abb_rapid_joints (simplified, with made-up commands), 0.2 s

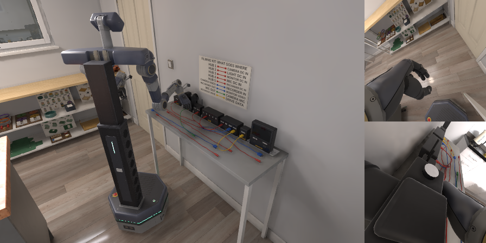R joints 26 19 -13 79 -28 -109 117, 396 -407 40, 14 -2 -99, -70 -71 -8, 0, tips 13 41 104, 18 60 108, 6 45 63, -10 43 56, -22 42 51. L joints -24 10 12 106 -26 -104 66, 425 190 109, -4 -22 -97, -46 -86 21, 23, tips 15 -28 124, 23 -66 125, 6 -66 125, -10 -40 66, -21 -39 60. Torso joints 723. Base. Camera -1172 -741 835, 84 21 -49, 21 -98 -5
T_ROB_R: MoveAbsJ [26.0,18.8,-13.3,79.5,-27.7,-108.5,116.7], v10, fine, tool0;
T_ROB_R: g_MoveTo 0.0;
T_ROB_R: Set_thumb [13.3,41.3,104.3];
T_ROB_R: Set_index [18.1,60.5,107.6];
T_ROB_R: Set_middle [6.0,45.2,62.9];
T_ROB_R: Set_ring [-10.1,42.9,55.8];
T_ROB_R: Set_little [-22.0,41.6,50.6];
T_ROB_L: MoveAbsJ [-24.0,10.4,12.4,105.9,-25.7,-103.6,66.1], v10, fine, tool0;
T_ROB_L: g_MoveTo 22.8;
T_ROB_L: Set_thumb [14.7,-28.0,124.1];
T_ROB_L: Set_index [23.2,-65.6,125.4];
T_ROB_L: Set_middle [6.2,-65.9,125.3];
T_ROB_L: Set_ring [-9.8,-40.1,66.1];
T_ROB_L: Set_little [-21.0,-38.6,60.0];
Set_torso [722.7];
Set_base [0.0,0.0,0.0];

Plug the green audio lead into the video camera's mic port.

T_ROB_R: MoveAbsJ [26.4,17.4,-13.9,81.5,-28.0,-108.2,113.7], v40, fine, tool0;
T_ROB_R: Set_thumb [22.4,65.7,83.8];
T_ROB_R: Set_index [25.6,31.4,85.4];
T_ROB_R: Set_middle [6.0,44.4,62.5];
T_ROB_R: Set_ring [-10.4,42.3,56.1];
T_ROB_R: Set_little [-21.5,41.7,50.9];
T_ROB_L: MoveAbsJ [-24.0,10.3,12.4,106.0,-25.7,-103.6,66.1], v10, fine, tool0;
T_ROB_L: Set_thumb [14.9,-28.2,124.1];
T_ROB_L: Set_middle [6.0,-66.4,125.1];
T_ROB_L: Set_ring [-9.8,-40.1,65.7];
T_ROB_L: Set_little [-20.8,-38.6,60.0];
